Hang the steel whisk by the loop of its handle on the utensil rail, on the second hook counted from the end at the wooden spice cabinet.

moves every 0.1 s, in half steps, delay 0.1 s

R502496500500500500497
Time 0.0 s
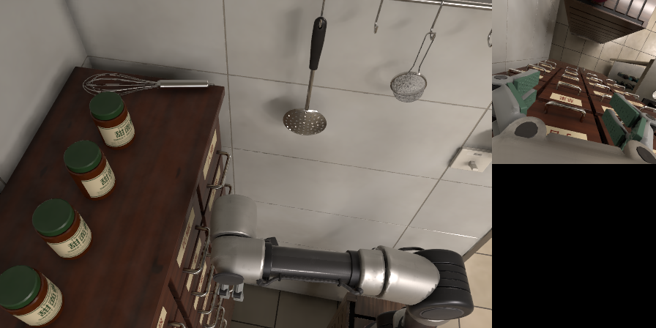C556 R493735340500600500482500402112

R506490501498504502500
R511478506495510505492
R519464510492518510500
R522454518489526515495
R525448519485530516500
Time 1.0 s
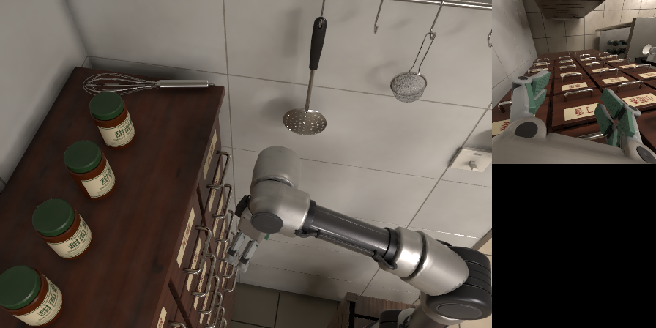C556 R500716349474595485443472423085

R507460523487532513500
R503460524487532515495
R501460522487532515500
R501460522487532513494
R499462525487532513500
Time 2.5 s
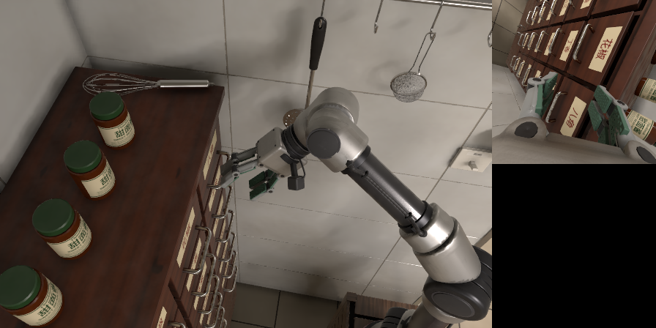C556 R495686373430571494429430510066

R491462533485532514500
R489462533485530516500
R489462535485530516500
R491460535483532516500
R489462535483532516500
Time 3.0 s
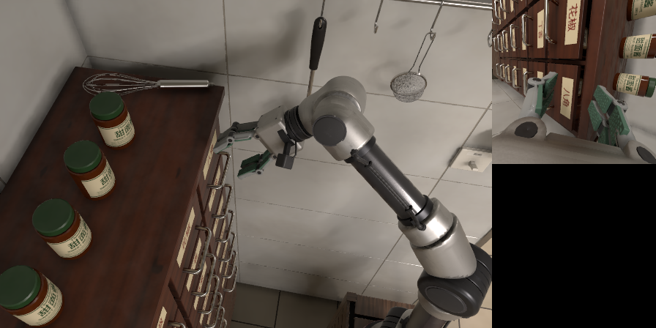C556 R492676383421561505446426540066

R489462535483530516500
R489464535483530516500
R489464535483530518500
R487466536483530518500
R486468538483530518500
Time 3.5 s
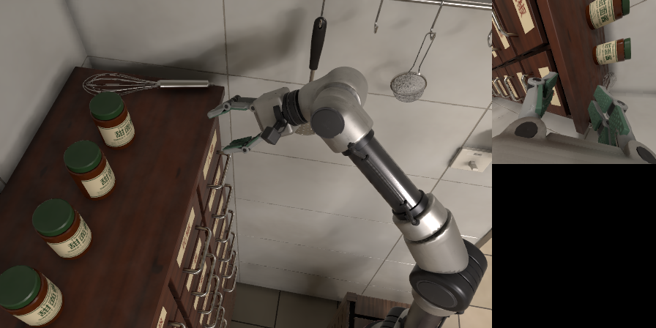C556 R488668393416551518471429565066

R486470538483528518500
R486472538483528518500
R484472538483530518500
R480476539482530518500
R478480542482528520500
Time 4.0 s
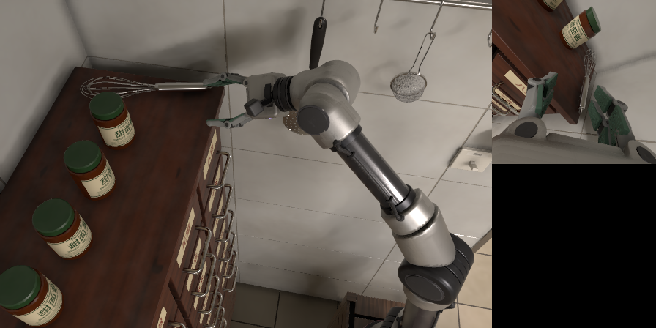C556 R482661404415542533501440580066

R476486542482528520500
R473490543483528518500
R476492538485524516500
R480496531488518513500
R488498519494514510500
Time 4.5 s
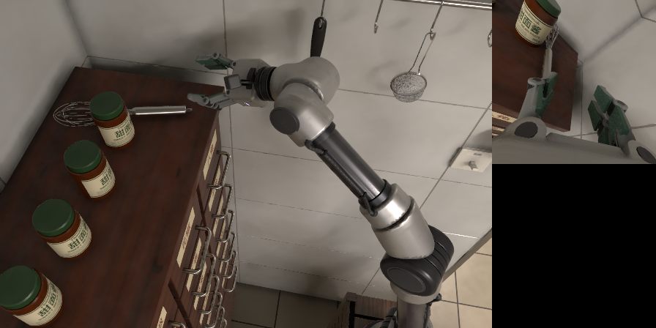C556 R476660414418537544524453585066

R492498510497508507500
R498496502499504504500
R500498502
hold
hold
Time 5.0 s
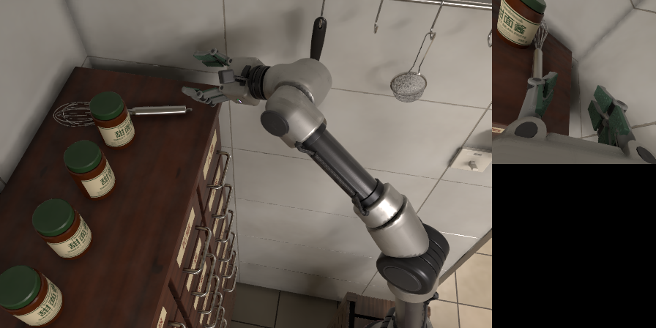C556 R474661416419535546529456585066

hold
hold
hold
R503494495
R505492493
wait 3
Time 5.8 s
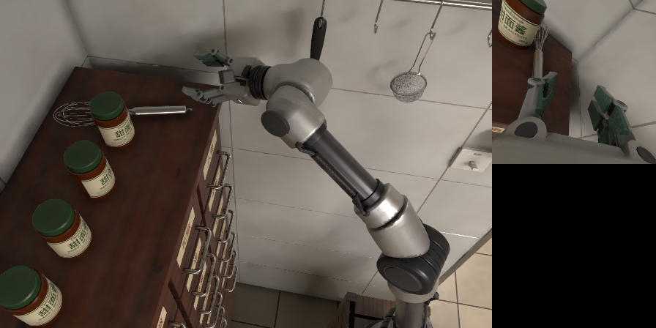C556 R475660416419535546529456585066

R490494482496494501470
R472494467493486504500
R454496457489478505500
R443502453489472505500
R436510459487468505500
R435516467487468507500
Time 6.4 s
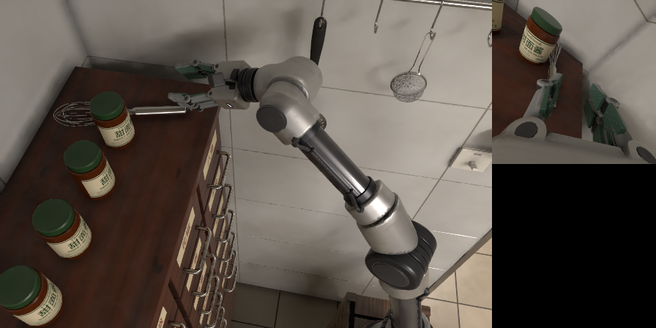C556 R464661407411535529515464592036

R442522480489472506500
R452522486489476506500
R462524494491480504500
R471522498493482504500
R484516500497488503500
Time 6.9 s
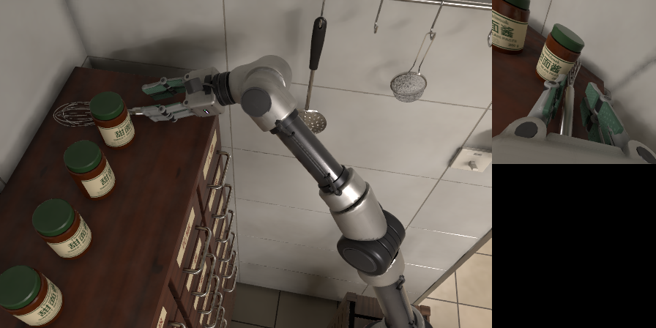C556 R450667403406533506496473596036

R491510498498492502500
R497502497498496500500
R500500498498498500500
hold
hold
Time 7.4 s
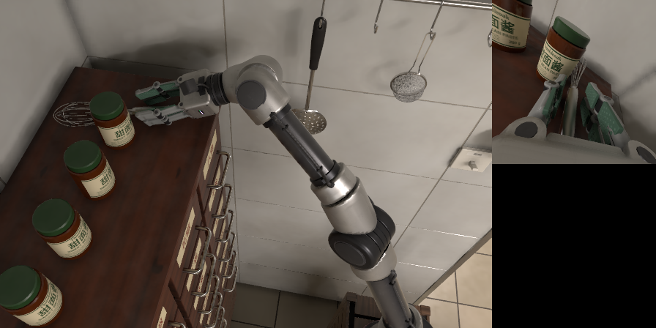C556 R448670403405532500491475596036

hold
R502496498500500500463
hold
hold
hold
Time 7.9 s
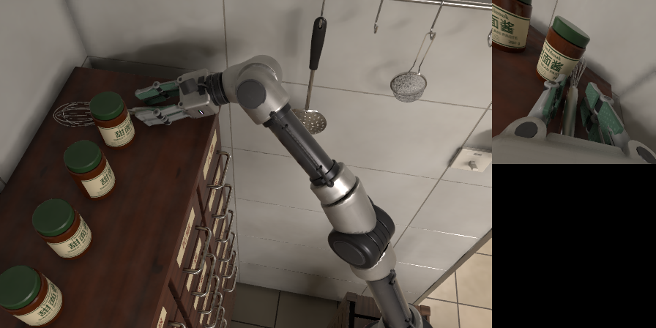C556 R447670404405532500491475597036

hold
hold
hold
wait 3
R503488497501500504500
R504478501500500510500
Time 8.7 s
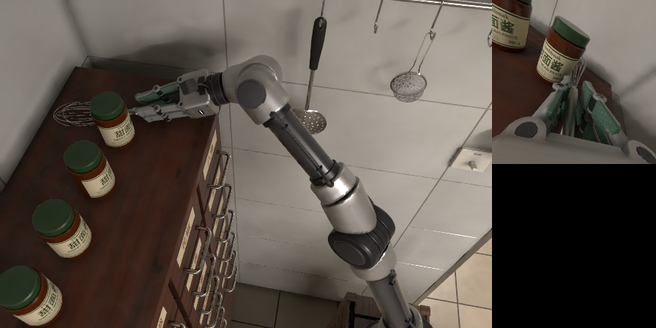C556 R447669404405532500492475596019

R506468507500502518500
R506460509502504526500
R506452509501504533500
R506448511502504538500
R510444508505502540500
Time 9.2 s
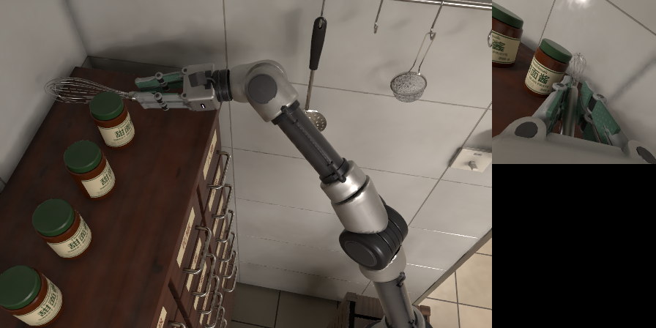C556 R448658407400503503502473596019

R512444497505498540500
R518442478506494538500
R524444458508486535500
R533450427511478524500
R536466404515468511500
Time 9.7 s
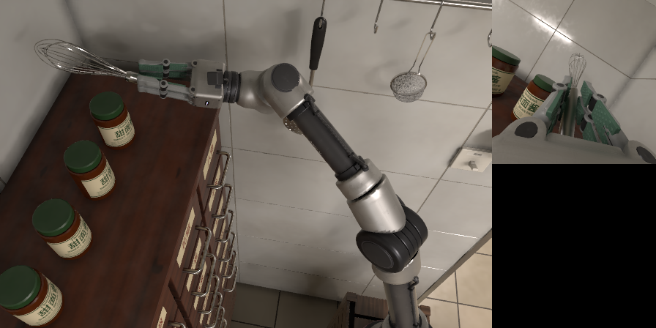C556 R454645397404476490499467594019

R538482391517464502500
R533498399518462496500
R528508406517462492500
R526518414517462492500
R524524425517462494500
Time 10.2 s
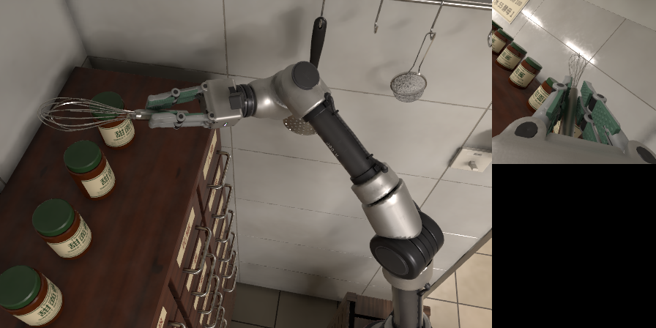C556 R461646375410481460471456585019

R522530440515460495500
R519534455515460495500
R515538468515462493500
R513538475518464490500
R513534475521468485500
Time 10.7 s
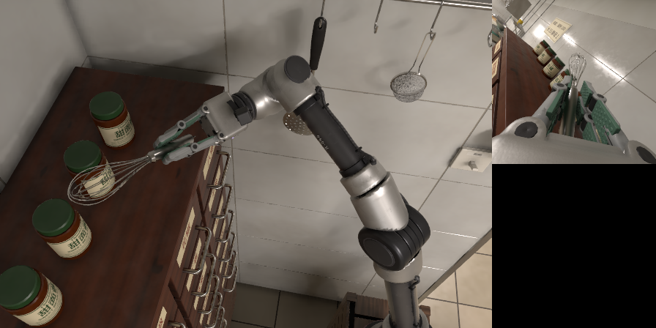C556 R466657364429496429441447561019

R514530468527472484500
R515526464527476484500
R511522467524482487500
R509516474518486490500
R506510480513492493500
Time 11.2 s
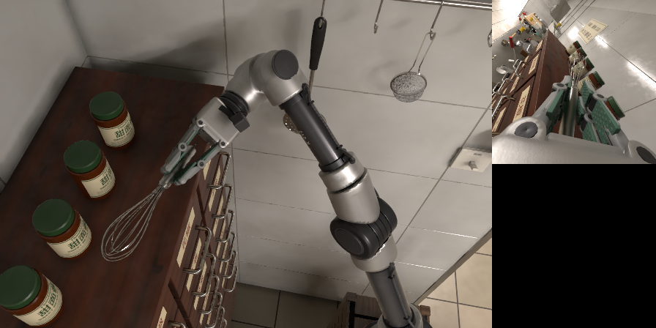C556 R468663357443519420427444539019

R503506487507494496500
R504500489
R501500494
hold
hold
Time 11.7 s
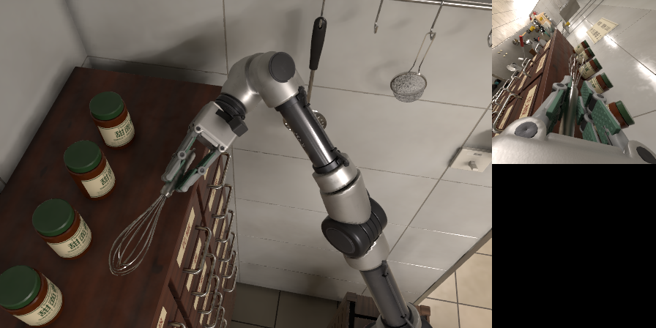C556 R468664356445521419425444536019

hold
R502508489503496493500
R500520484503494487500
R500524484501492485500
R503522487501492487500
R503516493
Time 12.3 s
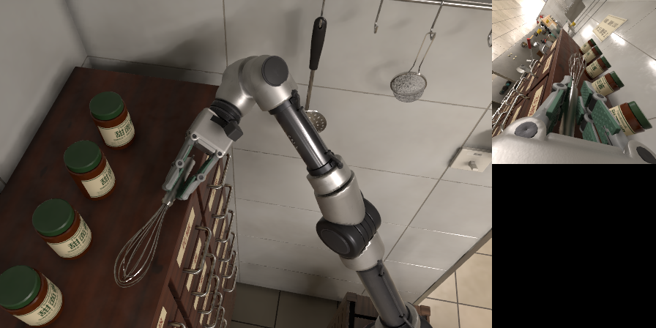C556 R468670353452528417418452531019

R503508493501496496510
R503498493502498498508
R500498498
hold
hold
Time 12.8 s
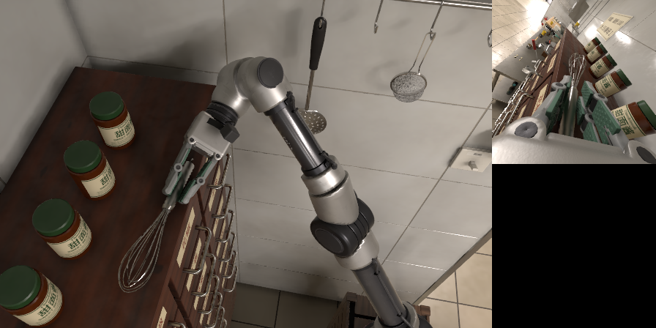C556 R468670353453529417417452530028

hold
hold
hold
hold
hold
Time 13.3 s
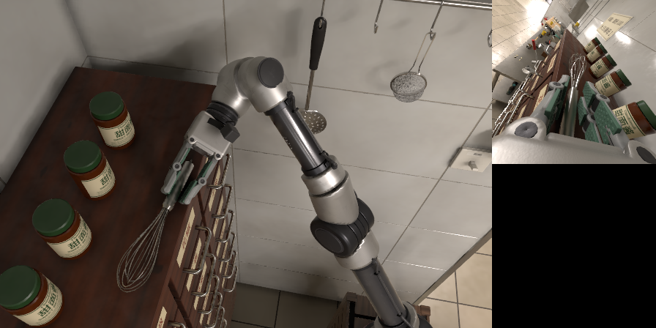C556 R468670353453529417417453530027

R503490495498502502500
R505482495499504504500
R512476491503504505500
R520478487508504507500
R529484483519500512500
